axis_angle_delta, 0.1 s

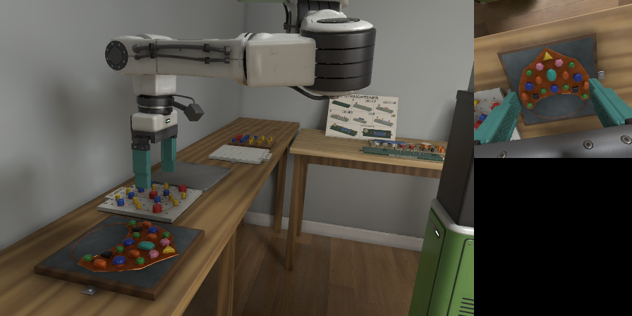R 594 274 199, 0 0 -100, 3 100 0, 94. Base. Camera 279 904 431, 22 -94 -27, -97 -25 5

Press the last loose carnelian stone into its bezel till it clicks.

done
